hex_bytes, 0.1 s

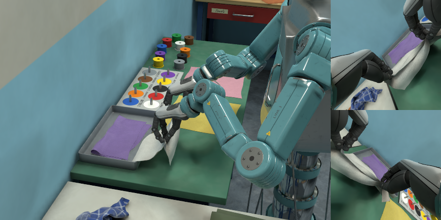R 51 791 1375, -14 99 2, -98 -14 15, 0, tips 17 41 123, 21 57 125, 4 57 125. L 14 790 1224, -13 99 4, 94 13 -32, 0, tips 13 -39 125, 24 -47 125, 4 -50 126. Base. Camera 917, 1 49 87, 100 -2 0

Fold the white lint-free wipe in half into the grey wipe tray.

8037808528187FE802FE980080080080080080080080080080B87E8537F07F7801FFF800800800800800800800800800800800800
